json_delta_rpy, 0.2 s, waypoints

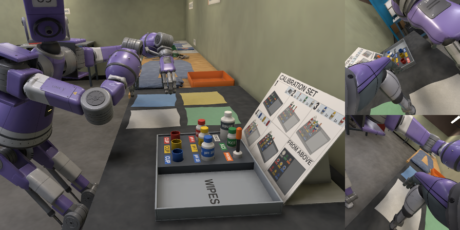R 370 121 176, 0 0 -100, -35 94 0, 96, tips 15 -12 123, 21 106 124, 4 107 125, -12 107 122. L 512 174 178, 0 0 -100, -35 94 0, 96, tips 15 12 123, 21 -105 125, 4 -106 125, -13 -107 122. Base. Camera 750 -935 480, -17 92 -36, 98 18 -3

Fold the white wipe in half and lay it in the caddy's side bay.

{"right": {"position": {"x": 0.1, "y": -0.2, "z": 0.0}, "thumb": {"thumb_x": 0.1, "thumb_y": 0.7, "thumb_z": 0.8}, "index": {"index_x": -0.3, "index_y": -0.8, "index_z": 0.4}, "middle": {"middle_x": -0.1, "middle_y": 0.2, "middle_z": 0.0}, "ring": {"ring_x": 0.1, "ring_y": 0.2, "ring_z": -0.1}}, "left": {"position": {"x": 0.1, "y": -0.2, "z": 0.0}, "thumb": {"thumb_x": 0.0, "thumb_y": -0.6, "thumb_z": 0.3}, "index": {"index_x": 0.0, "index_y": -1.5, "index_z": -0.6}, "middle": {"middle_x": -0.1, "middle_y": -0.2, "middle_z": 0.0}, "ring": {"ring_x": 0.1, "ring_y": -0.2, "ring_z": -0.1}}, "base": {"forward": -8.1, "left": 32.1, "turn_left": -1.6}}
